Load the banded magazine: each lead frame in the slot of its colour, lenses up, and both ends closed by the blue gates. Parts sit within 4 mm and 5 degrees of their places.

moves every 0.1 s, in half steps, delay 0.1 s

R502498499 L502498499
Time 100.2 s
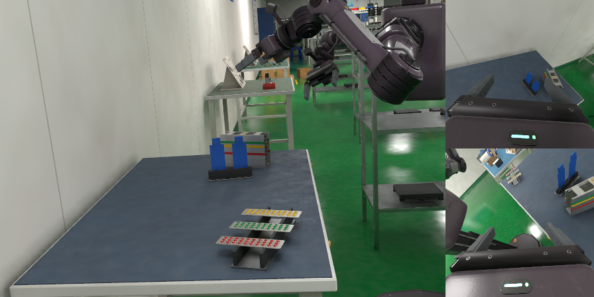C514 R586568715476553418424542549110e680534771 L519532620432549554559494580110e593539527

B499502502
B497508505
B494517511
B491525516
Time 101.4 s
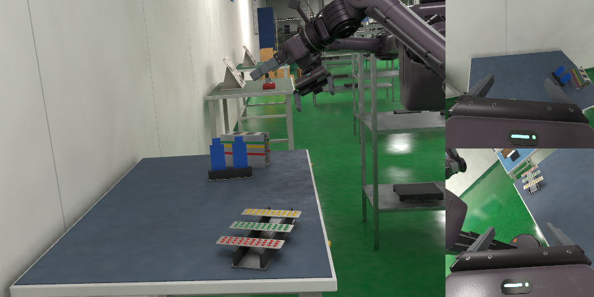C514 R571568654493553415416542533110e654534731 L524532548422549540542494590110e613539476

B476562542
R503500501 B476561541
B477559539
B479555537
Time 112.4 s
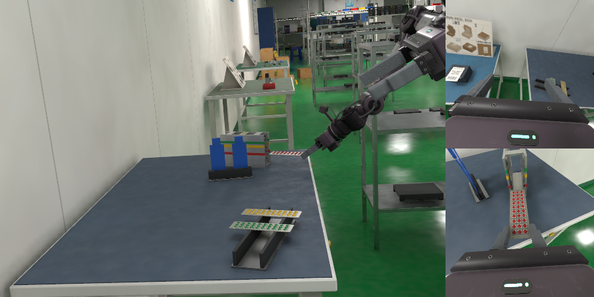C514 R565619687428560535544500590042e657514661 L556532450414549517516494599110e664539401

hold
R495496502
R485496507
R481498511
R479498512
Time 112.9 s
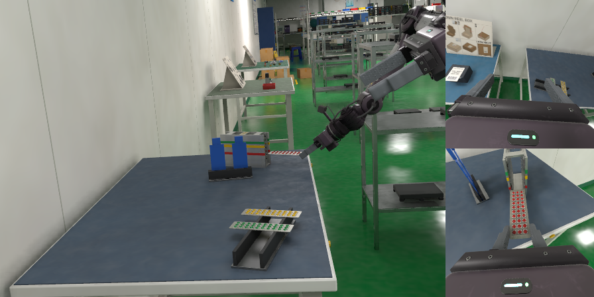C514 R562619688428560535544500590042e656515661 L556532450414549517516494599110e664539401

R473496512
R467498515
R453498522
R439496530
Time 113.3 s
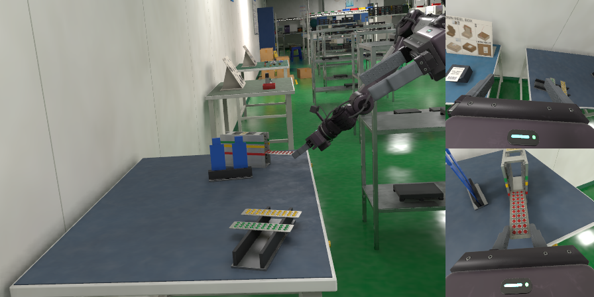C514 R555619692428560535544500590042e652519662 L556532450414549517516494599110e664539401

R429498532
R429498532
R436496529
R449496523
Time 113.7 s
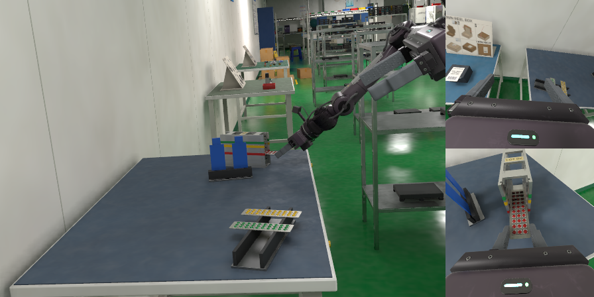C514 R539619700428560535544500590042e644528661 L555532450414549517516494599110e664539401

R471496513
R491496504
hold
hold
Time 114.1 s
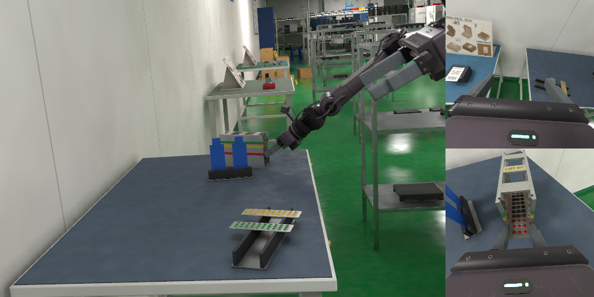C514 R534619702428560535544500590042e641531661 L556532450414549517516494599110e664539401

hold
R504498498
R505498498500500500516
hold
hold
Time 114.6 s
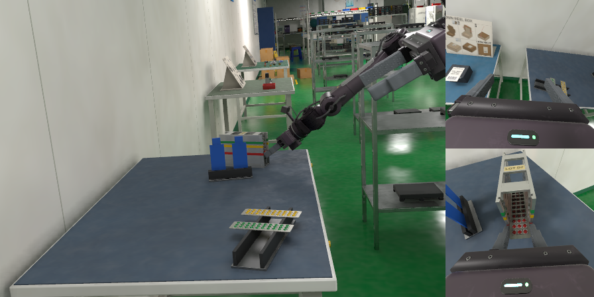C514 R534619702428560535544500590042e642530661 L556532450414549517516494599110e664539401

hold
hold
hold
R505498496
R521496488
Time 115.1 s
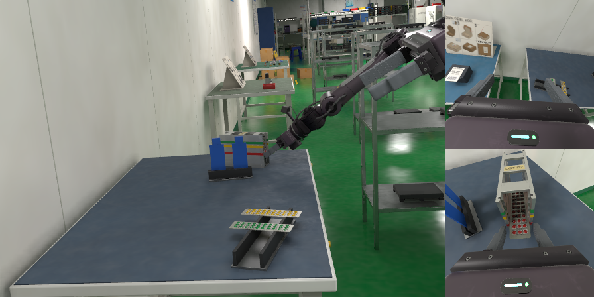C514 R534619702428560535544500590058e642530661 L556532450414549517516494599110e664539401

R539496480
R541494479
R532494479
R513496474
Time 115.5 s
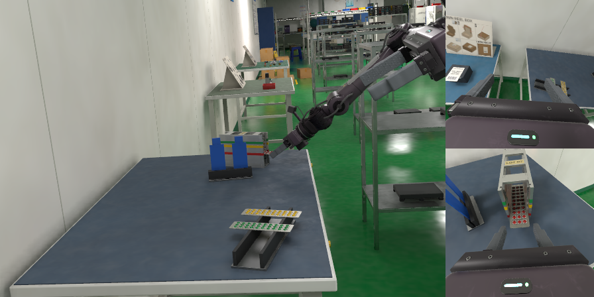C514 R541619699428560535544500590058e647525662 L556532450414549517516494599110e664539401

R495498469
R483498473
R475498479
R463496497
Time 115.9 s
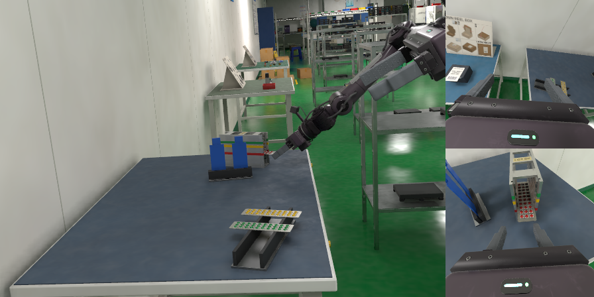C514 R539619693428560535544500590058e646526661 L555532450414549517516494599110e664539401

R452496515
R451498522
R461500520
R479498512
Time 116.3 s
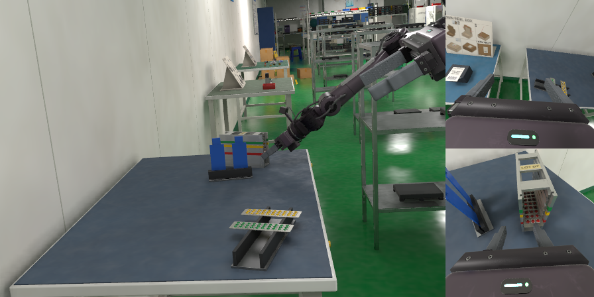C514 R529618696428560535544500590058e639532660 L556532450414549517516494599110e664539401

R495498502
hold
hold
hold
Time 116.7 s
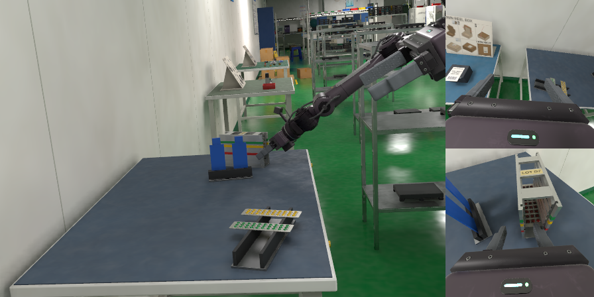C514 R527618697428560535544500590058e639533660 L556532450414549517516494599110e664539401

R500498500
R498498501
hold
hold
hold
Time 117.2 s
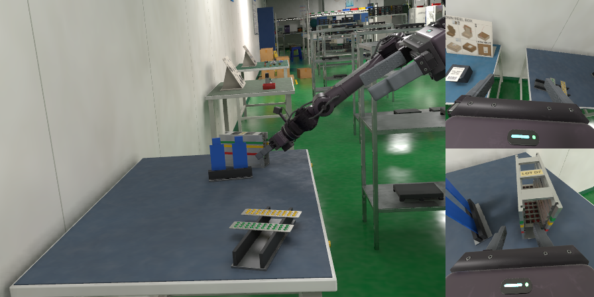C514 R527618697428560535544500590058e638533660 L556532450414549517516494599110e664539401

R524498489
R541498475
R533496452
R515494427
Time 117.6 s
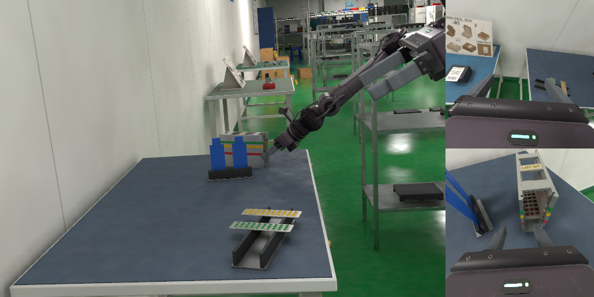C514 R532618692428560535544500590058e643529661 L556532450414549517516494599110e664539401

R503494400500498500500
R501494381
R502492374500498500500
R501490372500496500500
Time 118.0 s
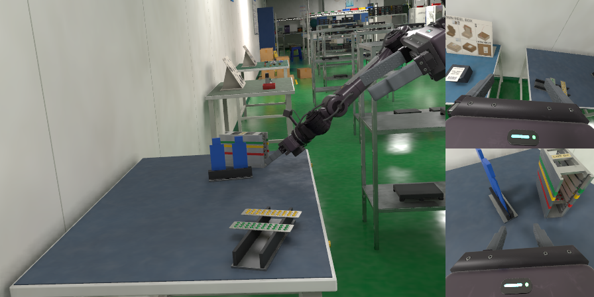C514 R533617667428560534543500590058e643529661 L555532450414549517516494599110e664539401

R499490373
R497492374500496500500
R495492373500496500500e464524492
R497490374500496500500
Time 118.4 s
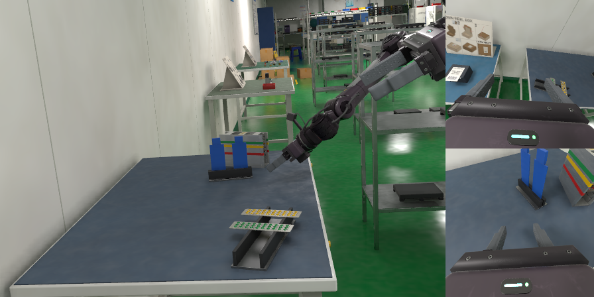C514 R532616642427560532541500591058e640532660 L556532450414549517516494599110e664539401

R499486373500496500500
R508492373500496500500
R513492375500496500500
R518492375500496500500
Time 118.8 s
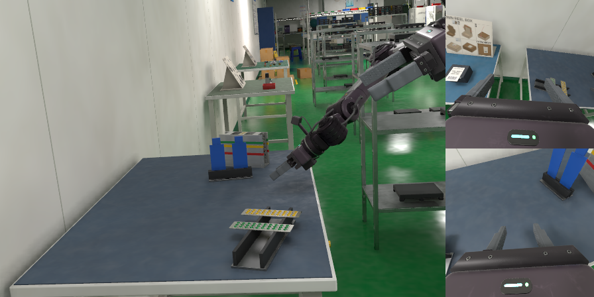C514 R533613610426560530537500593058e628542655 L556532450414549517516494599110e664539401

R521494376
R523498377
R525498376500498500500
R525498376
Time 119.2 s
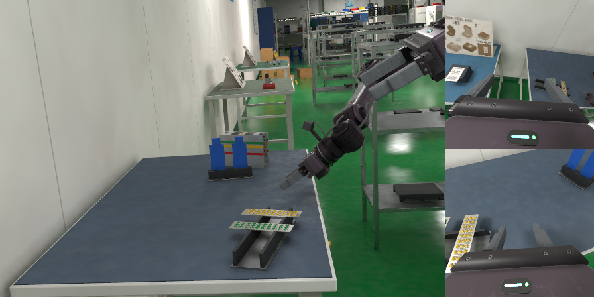C514 R537613586426560529536500593058e618551648 L556532449414549517516494599110e664539401

R525498376
R527502380
R525502390
R518504408
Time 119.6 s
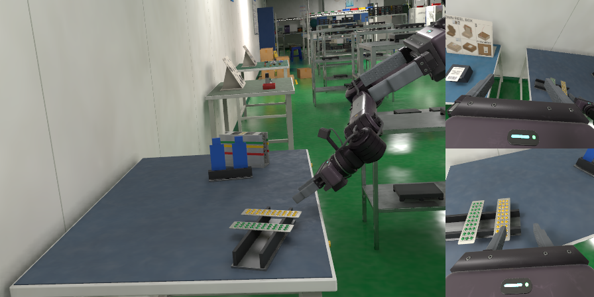C514 R542613559426560529536499593058e605562632 L556532449414549517516494599110e664539401

R504512446498498501500
R491518480
R491512500
R499504503
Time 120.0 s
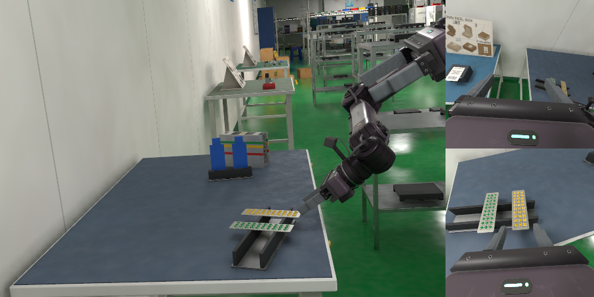C514 R541616548425560528535500594058e599566620 L556532449414549517516494599110e664539401

hold
hold
hold
hold
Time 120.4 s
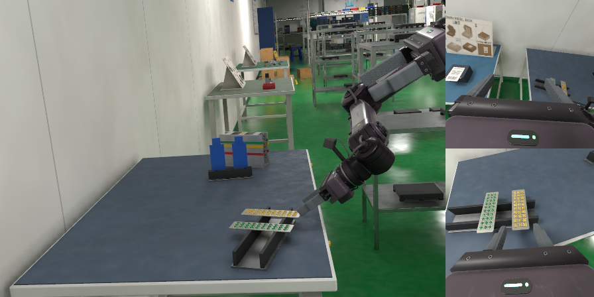C514 R541616548425560528535500594058e599566620 L556532449414549517516494599110e664539401

R502500504
R502500505
hold
hold
hold
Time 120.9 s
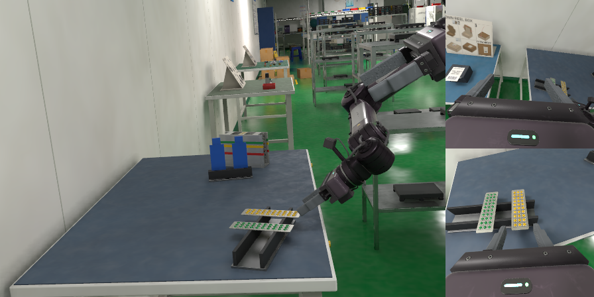C514 R542616548425560528535500594058e599566620 L556532449414549517516494599110e664539401

R493508508
R483518512
R481522511500502500500
R483520510500502500478
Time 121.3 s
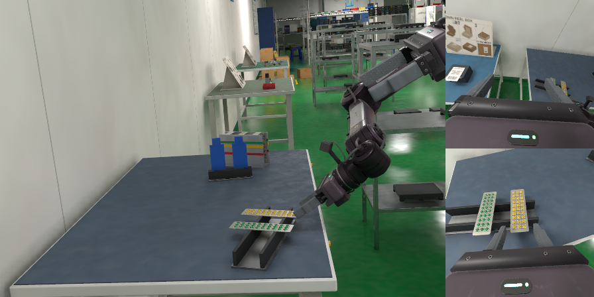C514 R539619550425560528535500594058e599565621 L556532449414549517516494599110e664539401

R489514505
R497506503
R501502502
hold
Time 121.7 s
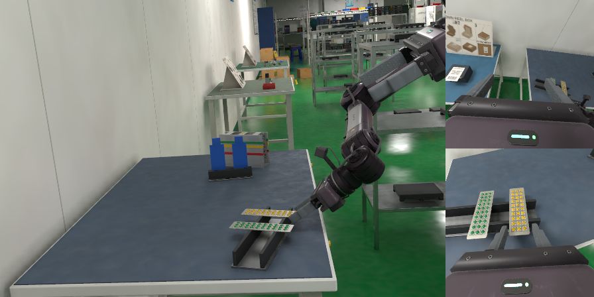C514 R537622551425560529536500593043e598565620 L556532449414549517516494599110e664539401

hold
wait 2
R508482507500500500490
R515466518
R516464550
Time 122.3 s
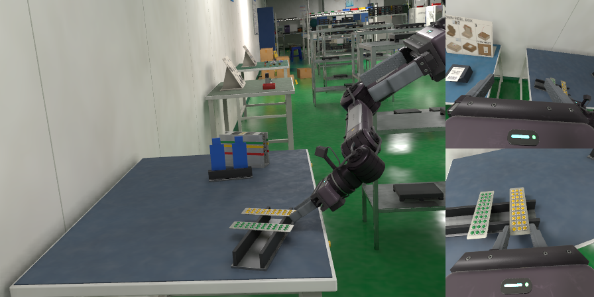C514 R537619551425560528536500593043e600565622 L555532449414549517516494599110e664539401

R514470584
R513474611501502502500
R512476622501504502500
R513480626500504500500
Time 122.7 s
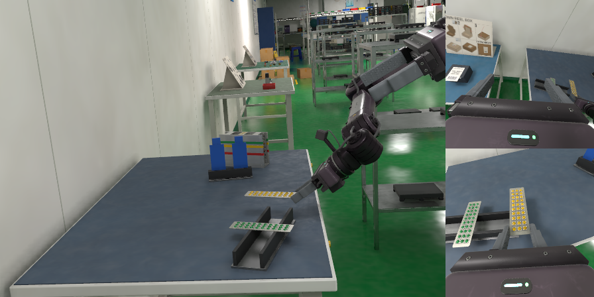C514 R540613568425560529536500593042e607559636 L556532449414549517516494599110e664539401

R513484626500504500500
R516488627500504500500e576430566
R518492626500504500500e581428558
R522496626500504500500
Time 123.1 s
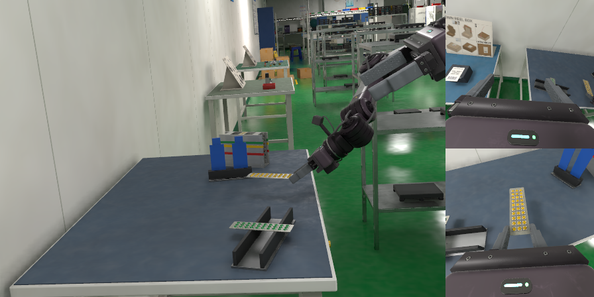C514 R543610595426560531539500592042e623545653 L556532449414549517516494599110e664539401

R522496626501504502500
R526502624500504500500
R530502625500504500500
R534504623500504500500
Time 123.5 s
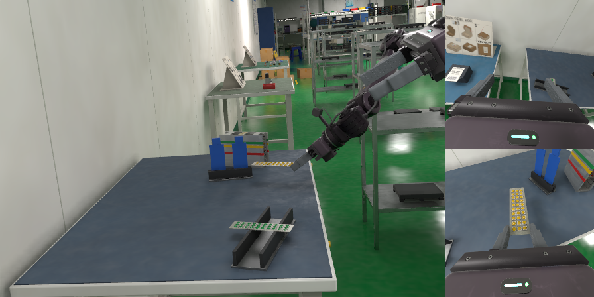C514 R548610623427560533541500591042e642529661 L556532450414549517516494599110e664539401

R538508621502504499500
R540508620
R541506620501502502500
R541504620501504502500e541466494
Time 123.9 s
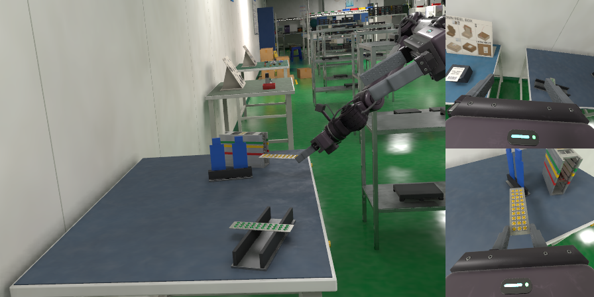C514 R556611651428560535544499590042e655518661 L556532450414549517516494599110e664539401

R539502619e534476493
R534500612
R530498599
R510496570
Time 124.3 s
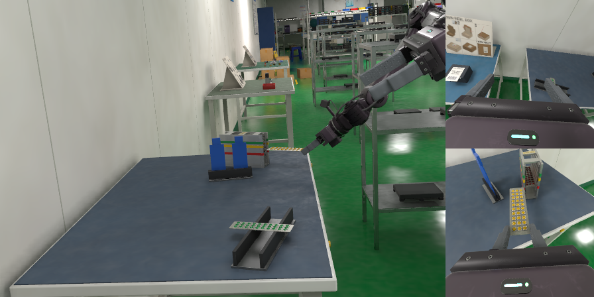C514 R564612677429560536545499589042e663511660 L556532450414549517516494599110e664539401

R493498538
R492498517
hold
hold
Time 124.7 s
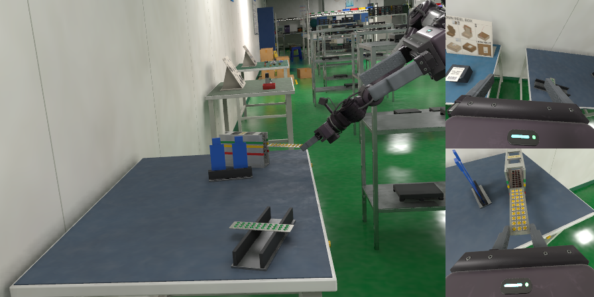C514 R565612688429560536545499589042e663511660 L555532450414549517516494599110e664539401

hold
hold
hold
R501498497
R500498496
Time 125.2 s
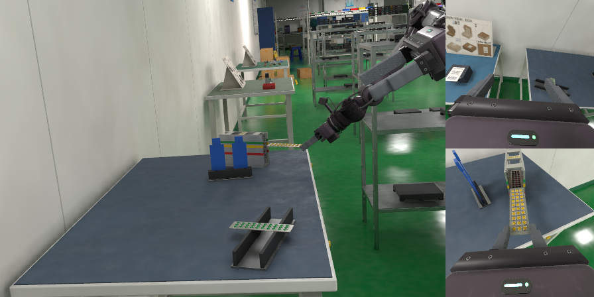C514 R565612688429560537545499589042e663511660 L556532450414549517516494599110e664539401

hold
hold
hold
R495498504499500498500
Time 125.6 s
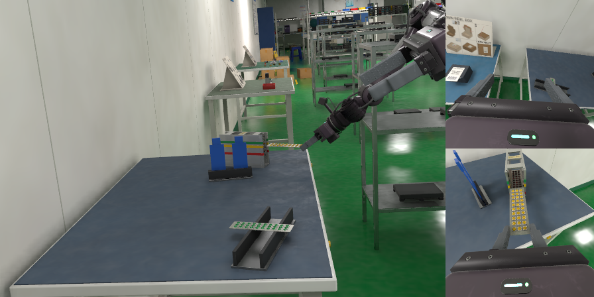C514 R564612687429560537545499589042e663511660 L556532450414549517516494599110e664539401

R486500508
R480500509
R476498511
R471496513
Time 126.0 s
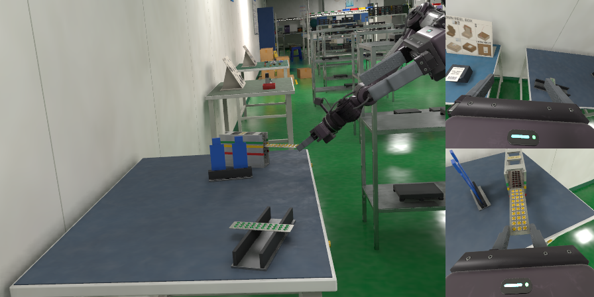C514 R561612689429561536545499589042e661513660 L556532450414549517516494599110e664539401

R464496517
R451498522
R441498529
R433498533
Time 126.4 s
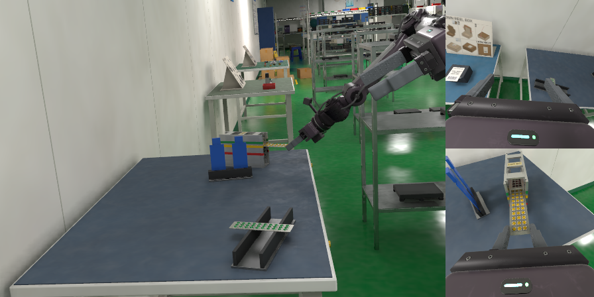C514 R549612695429561536545499589042e654519661 L556532450414549517516494599110e664539401

R433498533
R442498527
R455498521
R475498512
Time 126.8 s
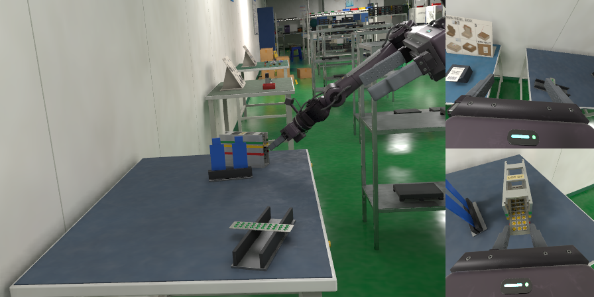C514 R536612701429561536545499589042e645526661 L556532450414549517516494599110e664539401

R493498503
hold
hold
R502498499500500500516
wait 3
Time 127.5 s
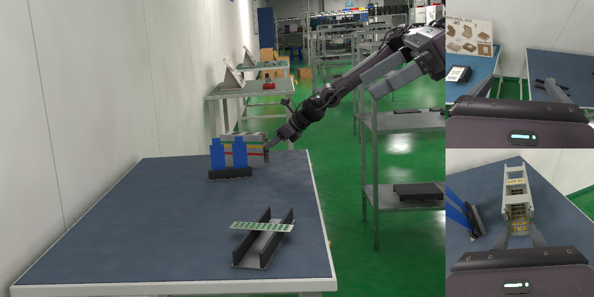C514 R534612702429561536545499589042e645527661 L556532450414549517516494599110e664539401

hold
R502496499
R509496496
R524494489
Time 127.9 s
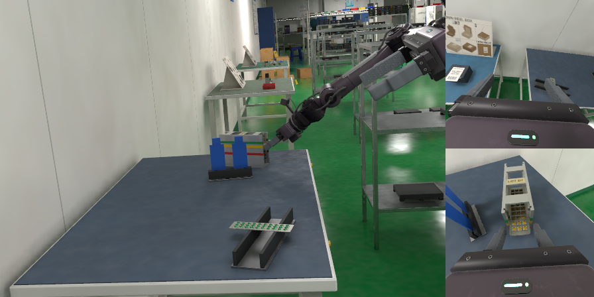C514 R534612702429561536545499589058e645526661 L556532450414549517516494599110e664539401

R532496483
R531496481
R519496478
R504496474
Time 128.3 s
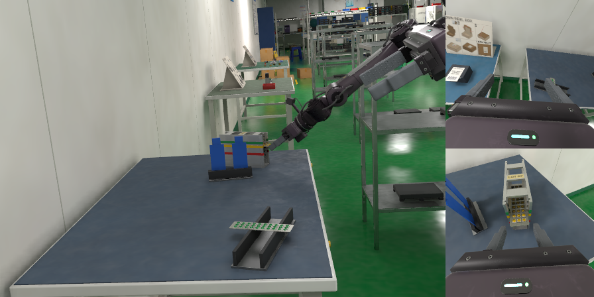C514 R540612699429560536545499589058e649523662 L556532450414549517516494599110e664539401

R489498470
R479498474
R470496487
R458496508
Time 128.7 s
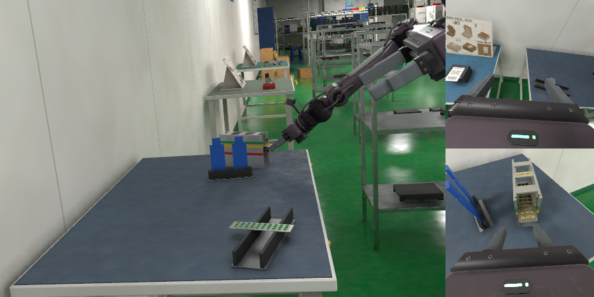C514 R537612693429561536545499589058e647525662 L556532450414549517516494599110e664539401

R454498519
R456498520
R471498513
R487498506
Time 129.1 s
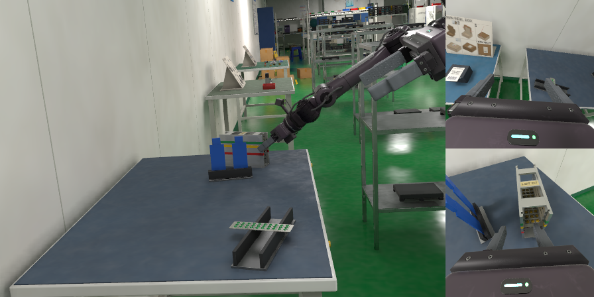C514 R527612697429561536545499589058e640530661 L555532450414549517516494599110e664539401

hold
hold
hold
hold
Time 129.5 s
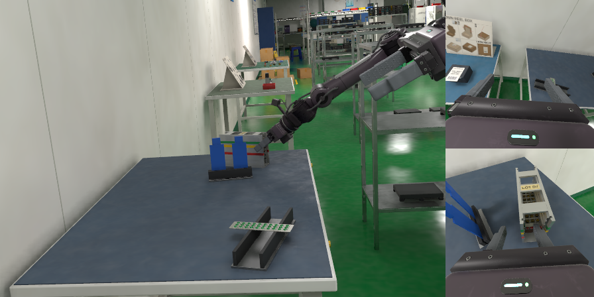C514 R526611698429561536545499589058e640530661 L556532450414549517516494599110e664539401

R521498488
R539498475
R533500456
R512504435
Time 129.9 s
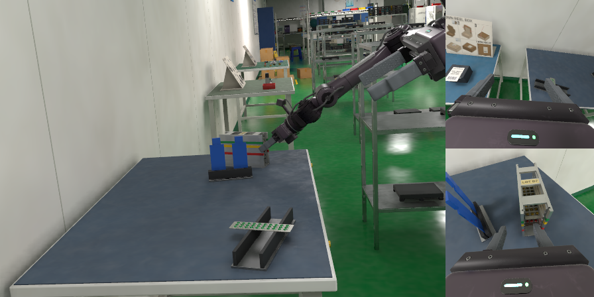C514 R531612694429561537545499589058e643528661 L555532450414549517516494599110e664539401

R498512409500498500500
R493514389
R488514378500498500500
R486510377500496500500
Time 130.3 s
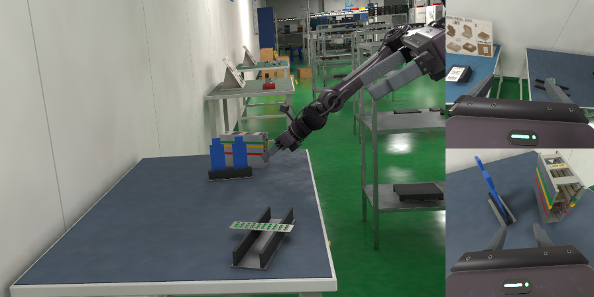C514 R530614673429561536544499590058e643528661 L555532450414549517516494599110e664539401

R484506378500494500500e464520492
R484502378501494502500
R486494379499494503500
R496496376
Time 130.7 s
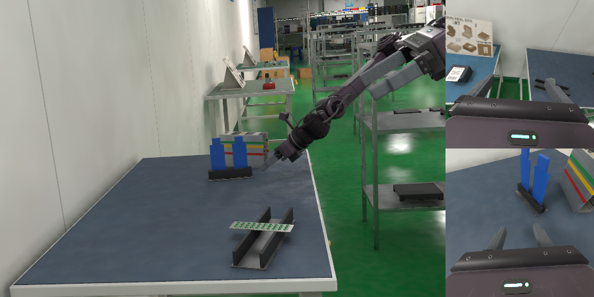C514 R526616642427560532540500592058e634534659 L556532450414549517516494599110e664539401

R501490377500496500500
R505490377
R509492379500496500500e449530475
R511492380
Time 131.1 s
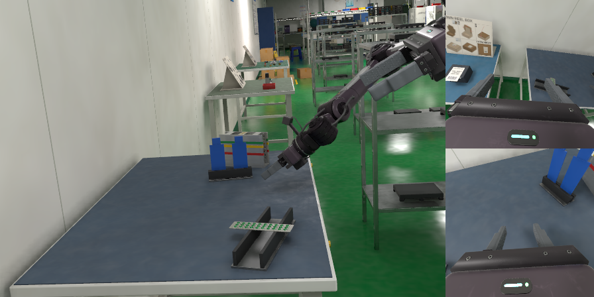C514 R526614615426560530538500593058e625540655 L556532450414549517516494599110e664539401

R512492378
R516494376500498500500
R516494381
R516496381
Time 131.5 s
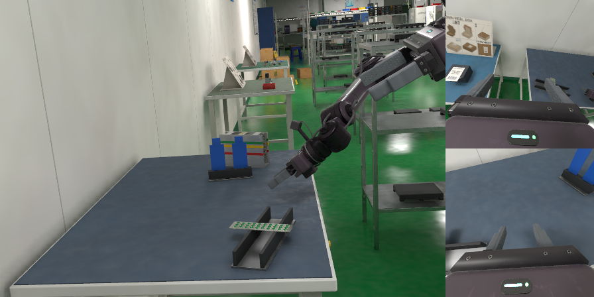C514 R529612591426560529536499593058e616548648 L555532449414549517516494599110e664539401

R518498380
R518498380500498500500
R518498380
R516500381
